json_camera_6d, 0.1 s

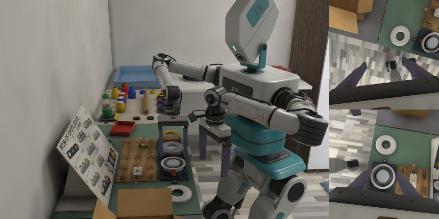R 38 188 1407, 2 100 -2, -100 2 -3, 88. L 173 198 1186, 1 93 36, -43 -32 85, 128. Base. Camera 778, -1 -93 -36
{"right": {"position": [0.038, 0.188, 1.407], "rotation": [0.033, -0.017, -0.999, -0.999, 0.021, -0.033], "gripper": 0.088}, "left": {"position": [0.173, 0.198, 1.186], "rotation": [-0.904, 0.164, -0.396, -0.428, -0.317, 0.846], "gripper": 0.128}, "base": [0.000, 0.000, 0.000]}

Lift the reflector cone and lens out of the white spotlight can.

{"right": {"position": [0.037, 0.203, 1.424], "rotation": [0.028, -0.020, -0.999, -0.999, 0.027, -0.029], "gripper": 0.062}, "left": {"position": [0.173, 0.198, 1.185], "rotation": [-0.904, 0.164, -0.396, -0.428, -0.316, 0.846], "gripper": 0.128}, "base": [0.000, 0.000, 0.000]}
